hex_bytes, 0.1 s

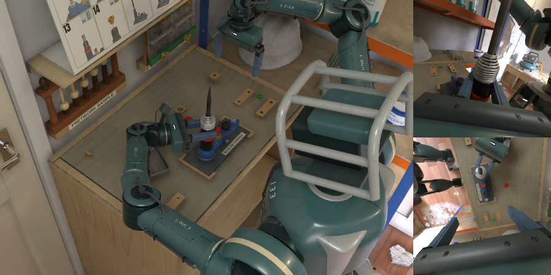R 113 876 1014, 1 100 0, -80 1 60, 110. L 50 1073 950, 96 9 27, 27 -1 -96, 35. Base. Camera 2101, 3 76 65, 100 -4 0

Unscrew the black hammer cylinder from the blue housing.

8008008008008008000008057F780498D7FE7E0C42800800800
